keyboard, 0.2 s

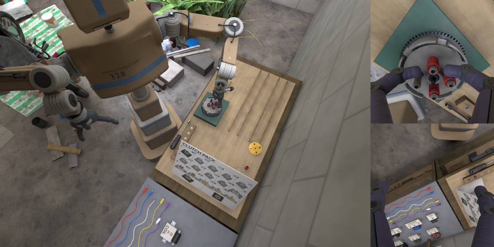R -382 687 263, 0 100 0, 88 0 48, 126, tips 0 -74 146, 0 74 147. L 160 1020 572, 0 100 -1, 25 -1 -97, 29, tips 0 23 130, 0 -23 131. Base. Camera 1961, -4 92 39, 100 4 0

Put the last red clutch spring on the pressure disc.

L> d9 r23 w15 q3
